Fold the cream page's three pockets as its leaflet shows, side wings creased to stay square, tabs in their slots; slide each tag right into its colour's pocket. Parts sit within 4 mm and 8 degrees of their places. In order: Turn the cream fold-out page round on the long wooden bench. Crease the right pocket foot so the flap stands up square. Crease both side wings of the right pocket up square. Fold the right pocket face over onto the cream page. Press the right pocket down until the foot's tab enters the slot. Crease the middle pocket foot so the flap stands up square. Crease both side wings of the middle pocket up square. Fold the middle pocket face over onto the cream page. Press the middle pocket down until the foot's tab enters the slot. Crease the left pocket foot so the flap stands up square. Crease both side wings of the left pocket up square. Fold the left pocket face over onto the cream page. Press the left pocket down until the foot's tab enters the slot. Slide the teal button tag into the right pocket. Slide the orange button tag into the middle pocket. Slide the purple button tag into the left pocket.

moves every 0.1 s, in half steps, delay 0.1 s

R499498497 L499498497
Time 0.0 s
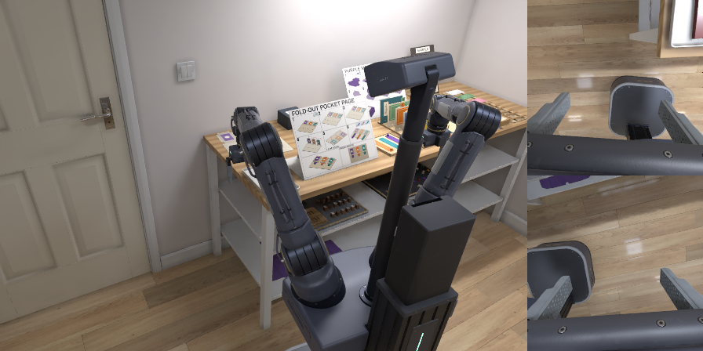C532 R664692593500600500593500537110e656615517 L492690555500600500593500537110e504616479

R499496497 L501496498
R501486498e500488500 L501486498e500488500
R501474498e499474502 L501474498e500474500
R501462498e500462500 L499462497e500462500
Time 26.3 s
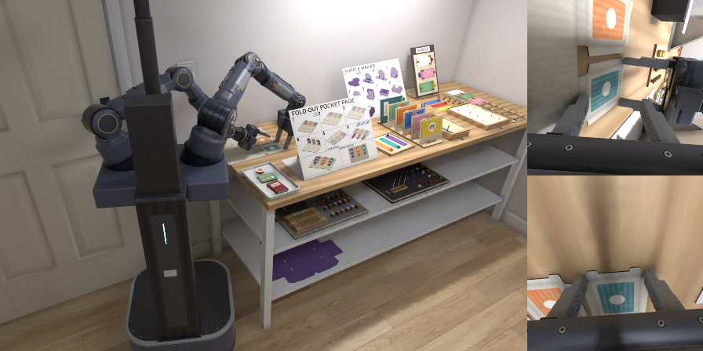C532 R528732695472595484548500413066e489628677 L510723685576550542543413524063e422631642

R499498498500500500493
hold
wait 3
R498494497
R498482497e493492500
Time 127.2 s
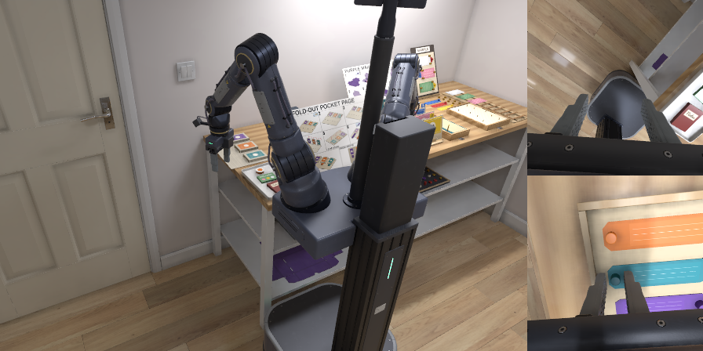C532 R671729692500600500444500583021e642615644 L468685567500600500547500588065e500573520

R500498498500500500494
hold
R500498498500500500496
hold
R498484499500500500496
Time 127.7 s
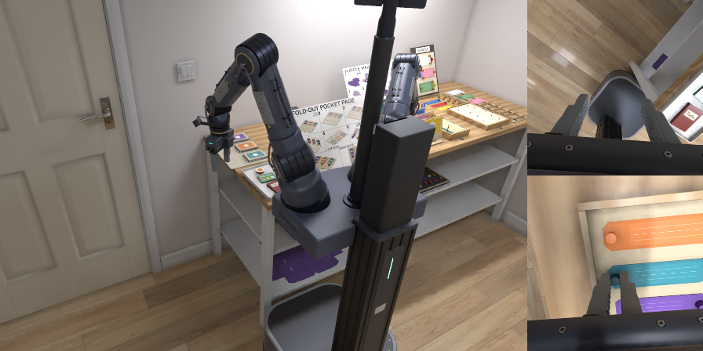C532 R671729692500600500444500583011e642615644 L468685567500600500547500588065e500573520

R494460499
R488430501
R484406500
R480390501
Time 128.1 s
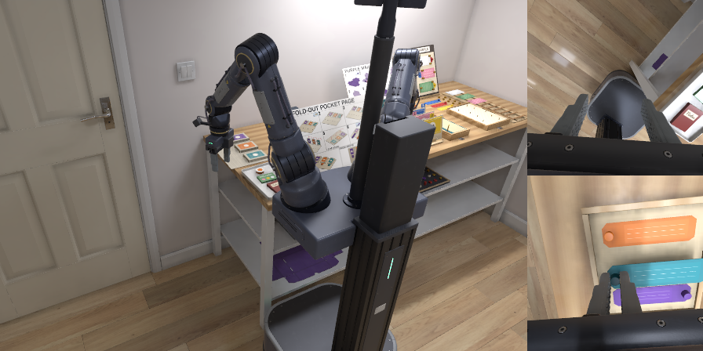C532 R669718692500600500444500583011e641610641 L468685567500600500547500588065e500573520

R478382501
R476374503500500500500e474440459
R476376503e475448461
R470376505500502500500
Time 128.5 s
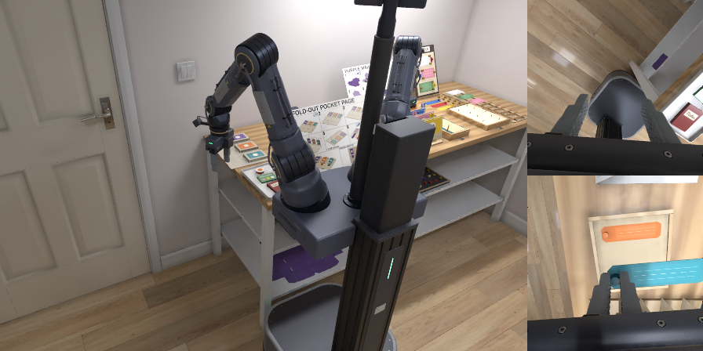C532 R664693693500600500444500583011e637596632 L468685567500600500547500588065e500573520

R464376504500504500500
R448390506500508500500
R424408507498512500500
R402426510498516500500
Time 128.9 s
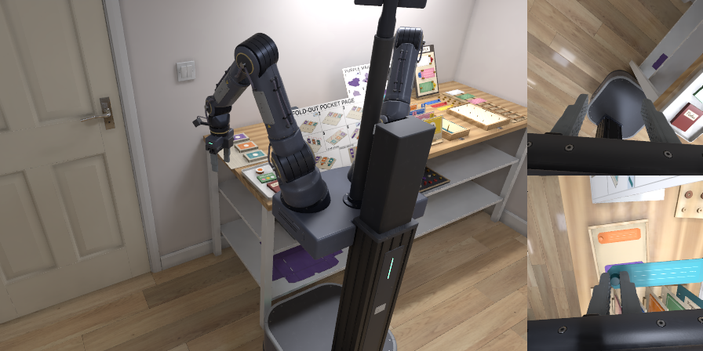C532 R655668694500600501448500585011e632587623 L468685567500600500547500588065e500572520

R388442512500518500500
R381454511500520500500
R381462511500522502500
R381470511500526502500
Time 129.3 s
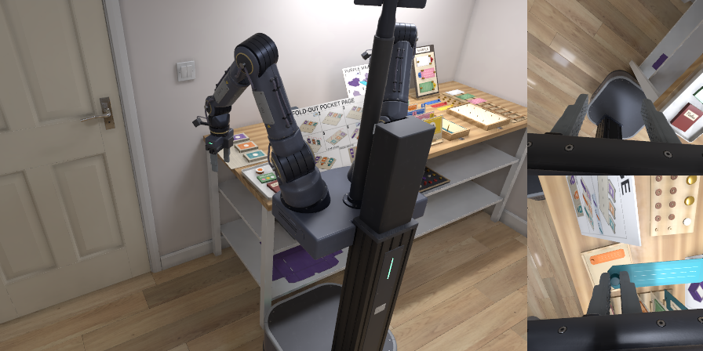C532 R630656697501600500460500592011e625583620 L468685567500600500547500588065e500572520

R379476511500528500500e443504509
R375490510500530500500
R372506507500532500500
R379528501500532502500
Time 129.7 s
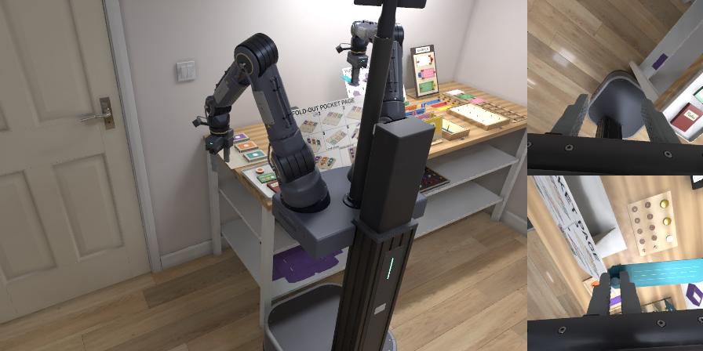C532 R604653699501600500481500598011e614583621 L468685567500600500547500588065e500573520

R388548495500530502500
R393564490500530502500
R401574488500526500500
R407578487502522500500
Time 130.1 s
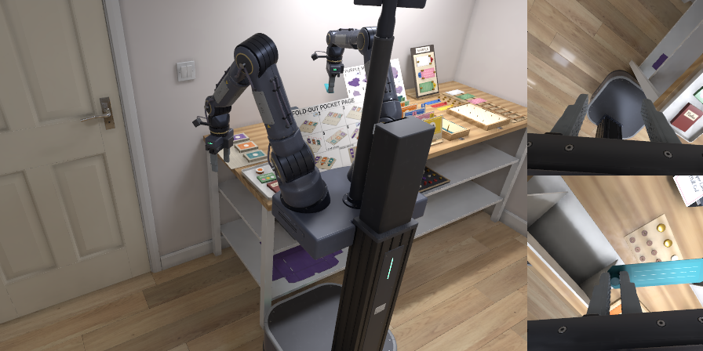C532 R579664698500600500503500600011e601587624 L468685567500600500547500588065e500573520

R406584483502522501500e433532511
R408574484500520502500
R411560488500516500500
R418542492500512500500
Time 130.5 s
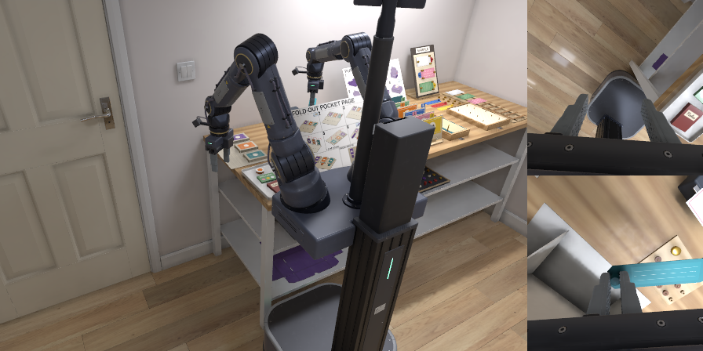C532 R559681694500600500518500598011e588593626 L468685567500600500547500588065e500573520

R427526494500510502500
R448512498500508502500
R477502499
hold
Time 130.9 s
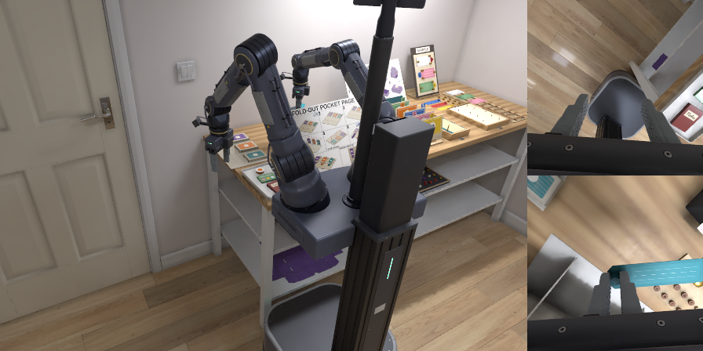C532 R545686694500600500525500597011e579600627 L468685567500600500547500588065e500573520

hold
hold
hold
R504500499
R506500499
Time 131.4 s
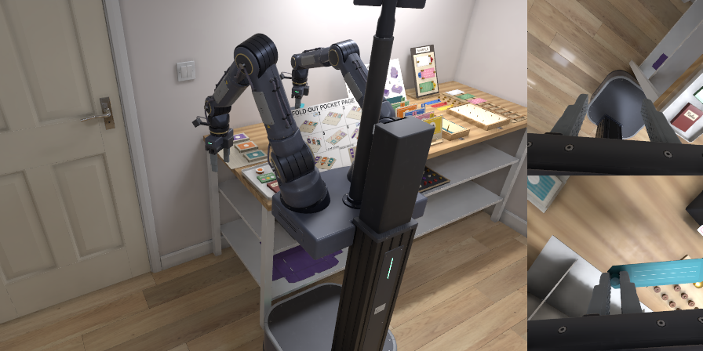C532 R545686694500600500525500597011e578601628 L468685567500600500547500588065e500573520

hold
hold
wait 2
B500506500
B500516500
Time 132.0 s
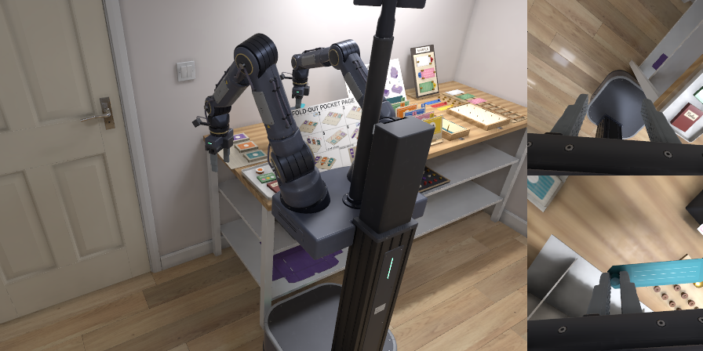C532 R546686694500600500525500597011e579601628 L468685567500600500547500588065e500573520

B499528500
B499538500
B499548501
B499555501
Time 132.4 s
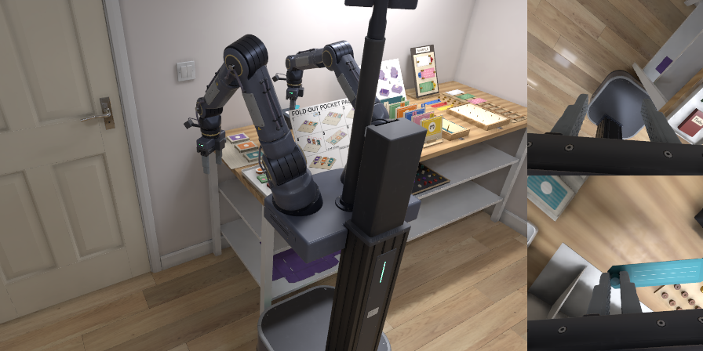C532 R537687688500600500525500597011e569601622 L459685562500600500547500588065e491573514

B498560500
B498564500
B498566501
B499567501
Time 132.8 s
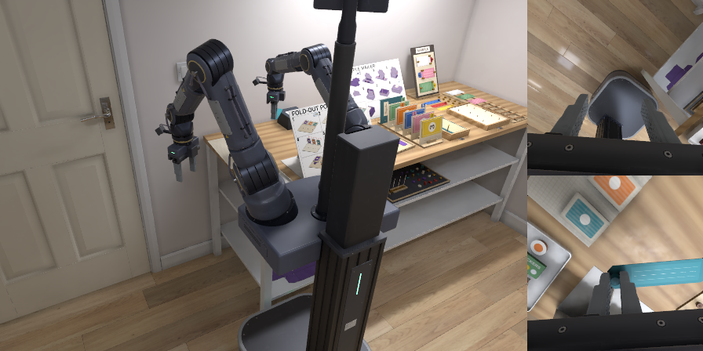C532 R515687675500600500525500597011e547601609 L437685549500600500547500588065e469573501

B499564501
B499561500
B498554500
B499545500
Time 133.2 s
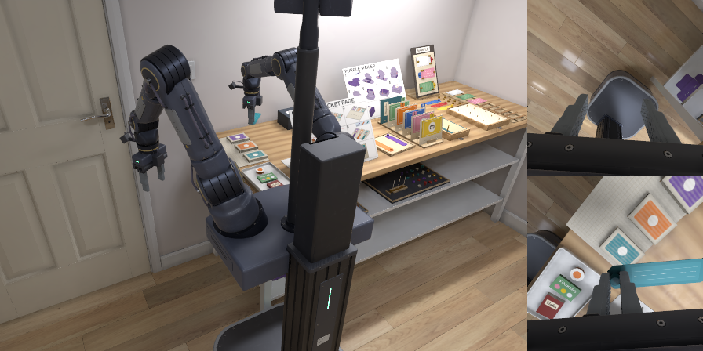C532 R490686661500600500524500597011e523601595 L413685534500600500547500588065e445573487

B499535501
B499524501
B500513500
hold
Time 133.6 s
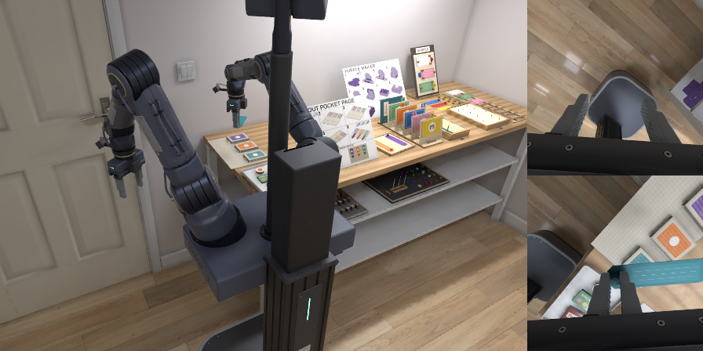C532 R476686653500600500524500597011e510601587 L399686526500600500547500588065e431573478

hold
hold
hold
hold
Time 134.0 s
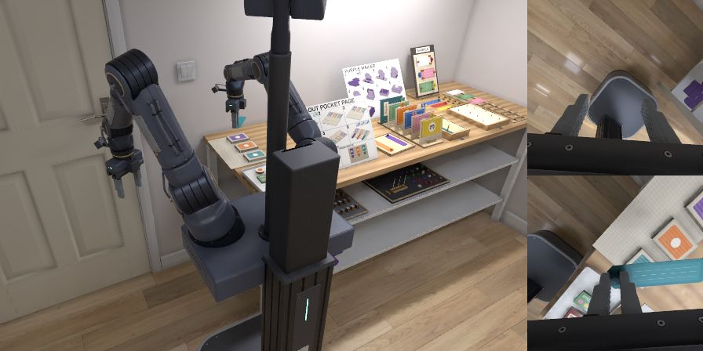C532 R476687653500600500524500597011e509601587 L399685526500600500547500588065e430573478

hold
hold
R497520497
R490542492500504500500
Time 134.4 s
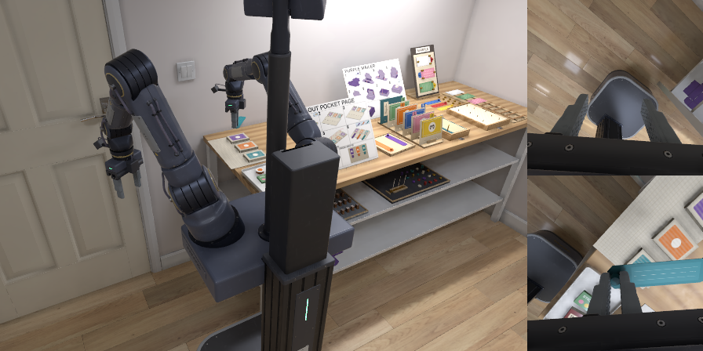C532 R476686652500600500524500597011e509601586 L398685526500600500547500588065e430573478

R481566490500522500500
R477578489500540500500
R479580488500554500500
R479578488502560502500
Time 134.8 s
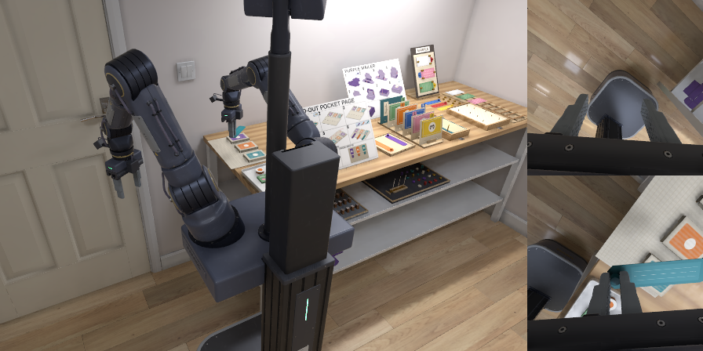C532 R472699651500600499539500592011e504606588 L398685526500600500547500588065e430573478

R475572487502560502500
R468570485500560500500
R450550477500556500500
R435534467500552500500
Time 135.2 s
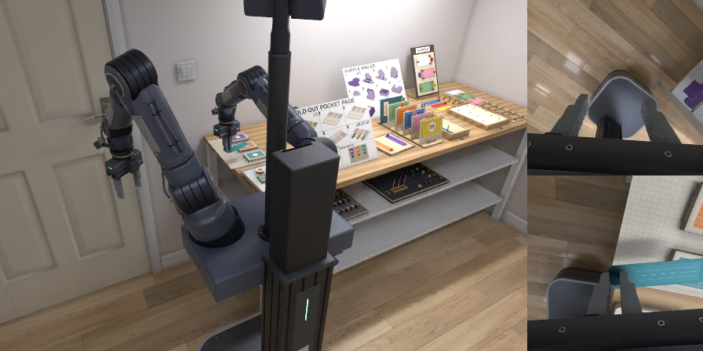C532 R466716648500600500575500566011e496616588 L398685526500600500547500588065e430573478

R445528474502530500500
R468536485e474536492
R495534497500502502500e488528503
R511528504
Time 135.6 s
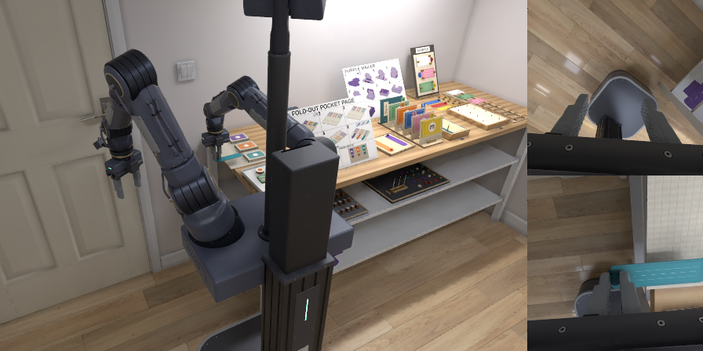C532 R455724643501600500588499547011e488624585 L398685525500600500547500588065e430573478

R513514503
hold
R502498500
hold
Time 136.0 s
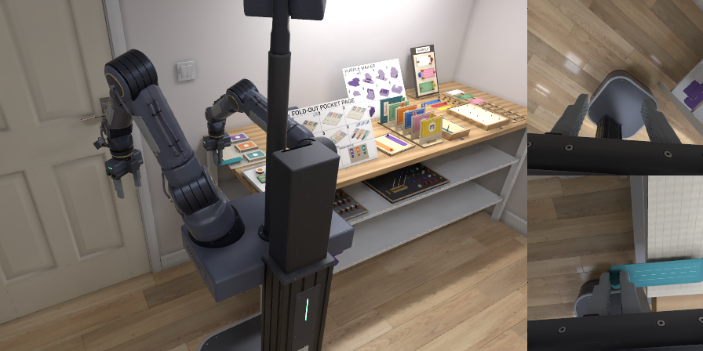C532 R456728644500600500589500546011e488626586 L398685525500600500547500588065e430573478

R502500502
R510508508
R518514514500502500500
R520512514
R516504509500500500500
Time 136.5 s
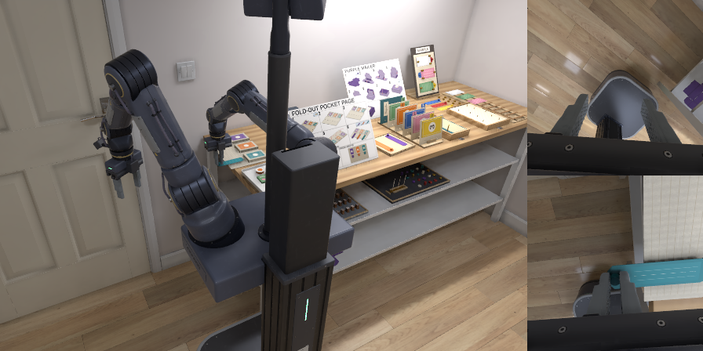C532 R458730645500600500589500546011e489627587 L398685525500600500547500588065e430573478

R516500507
R518500506
R518500506
R516498507500500502500
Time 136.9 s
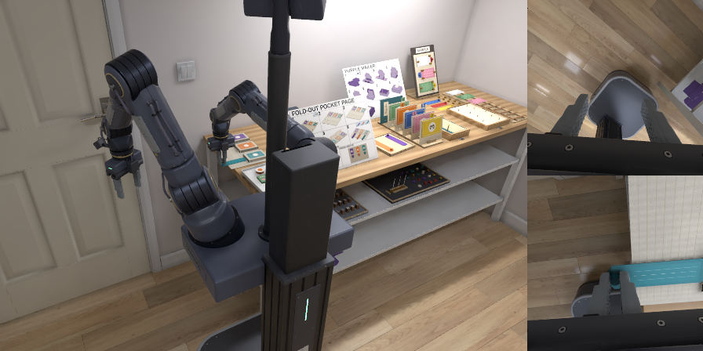C532 R461730647500600500589500546011e490628589 L398685526500600500547500588065e430573478

R516498507498500502500
R515500505498500502500
R511500502498500502500
hold
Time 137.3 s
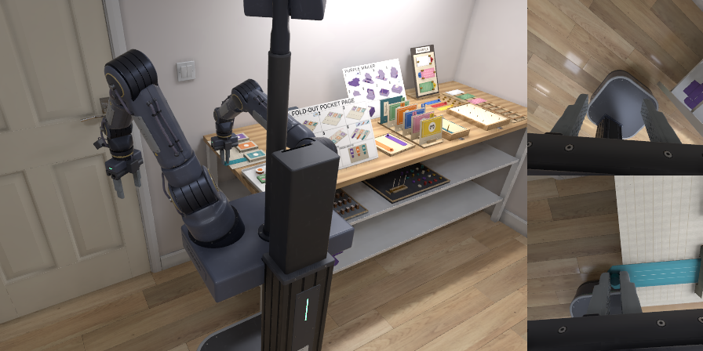C532 R464731649499600499589501546011e492627591 L398685526500600500547500588065e430573478

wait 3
R502498500500500500510
R502498500500500500506
hold
hold
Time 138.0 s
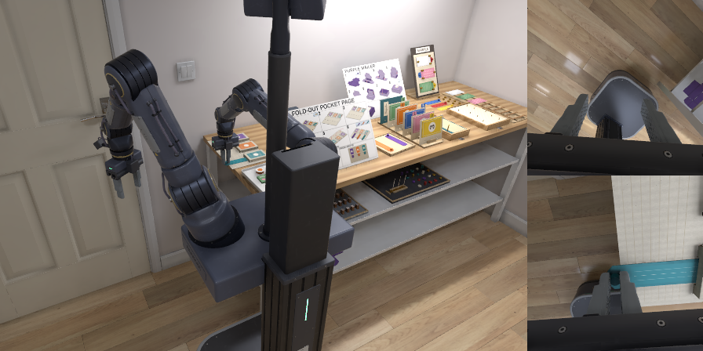C532 R464730649499600499589502546011e492627591 L398685526500600500547500588065e430573478

hold
hold
R504500501
R511500504502500498500
R523500509
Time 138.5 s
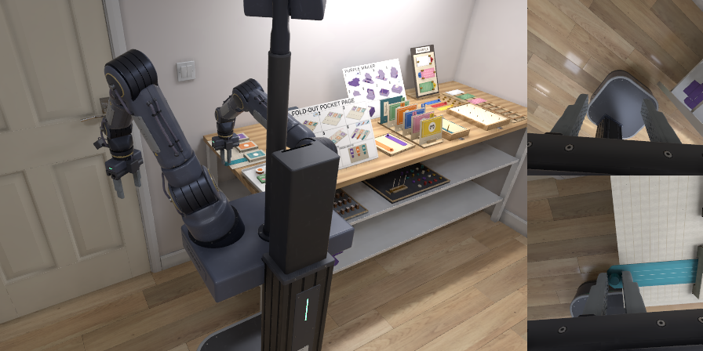C532 R465731649499600499589501546017e493627591 L398685526500600500547500588065e430573478

R534500513
R546498520
R550498523
R550498523
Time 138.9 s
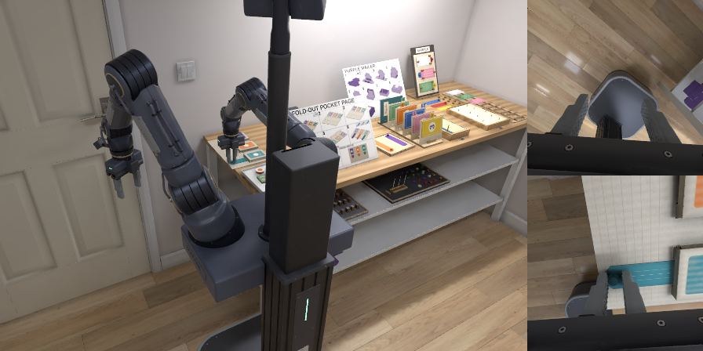C532 R472731653500600500589500546017e495627593 L398685526500600500547500588065e430573478

R543500519
R535498517
R527498510
R515498505
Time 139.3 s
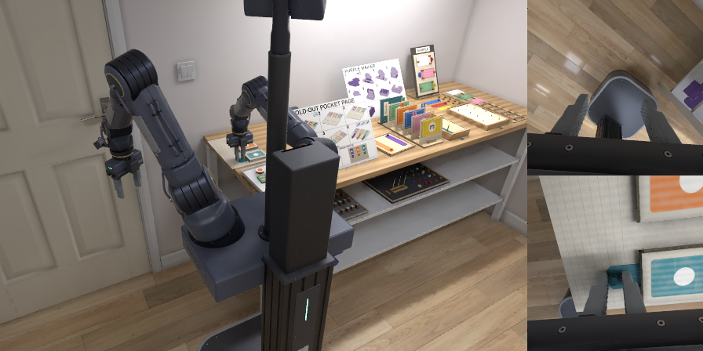C532 R481731658500600500589500546017e500626597 L398685526500600500547500588065e430573478

hold
hold
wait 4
R500498498
hold
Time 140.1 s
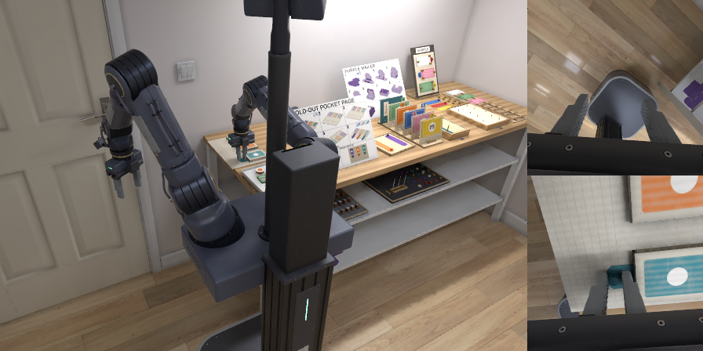C532 R482731658500600500589500546017e501626597 L398685526500600500547500588065e430573478

hold
hold
R500490498
R501480496
R513468483
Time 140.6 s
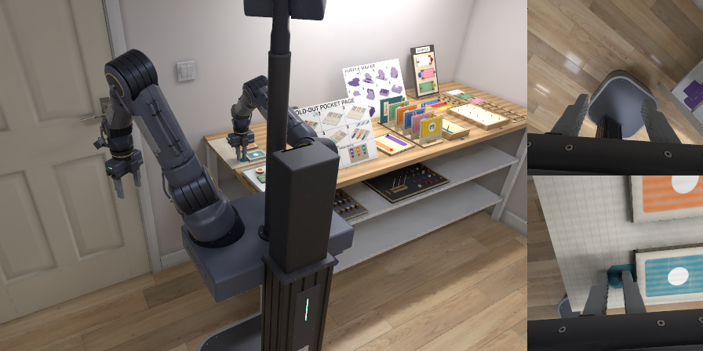C532 R481730658500600500589500546017e501626597 L398685526500600500547500588065e430573478

R527458467e503444475
R540442448
R546426432
R549412425
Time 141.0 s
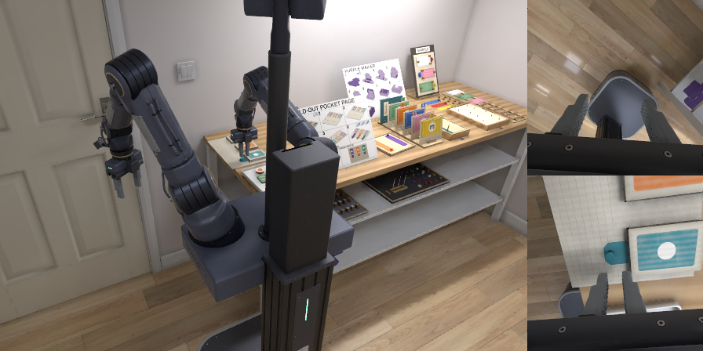C532 R486722652500600500589500546017e502614592 L398685526500600500547500588065e430572478

R552406423
R566424419500492498500
R584446419500484498500
R595460421500476500500
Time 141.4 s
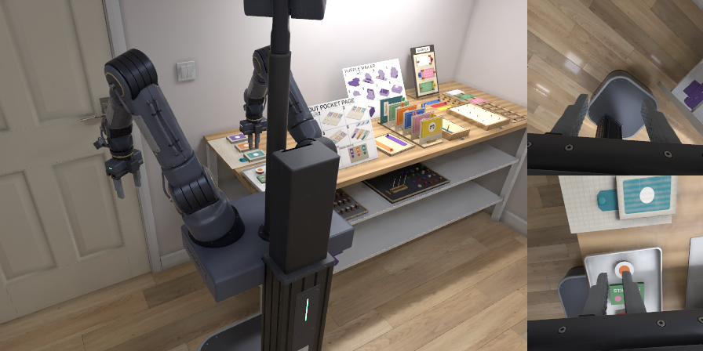C532 R498704635500600500588500548017e512592579 L398685525500600500547500588065e430573478

R604462423500472500500e581440451
R611462428498470498500
R613462436498470498500
R618466443500470498500
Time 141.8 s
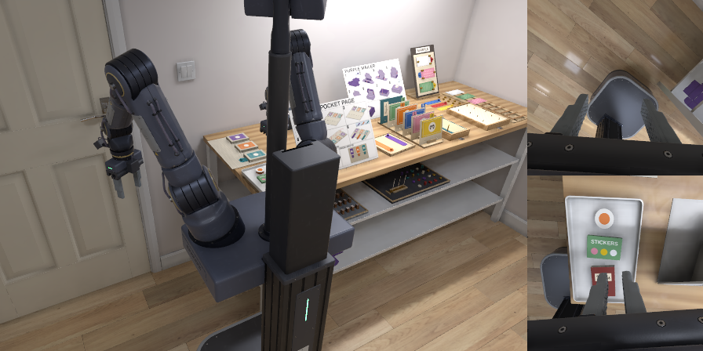C532 R520695620499600500577500563017e530578568 L399685526500600500547500588065e430573478

R620472450500472498500
R625478464500472498500
R631486479500470498500
R628502504500470498500
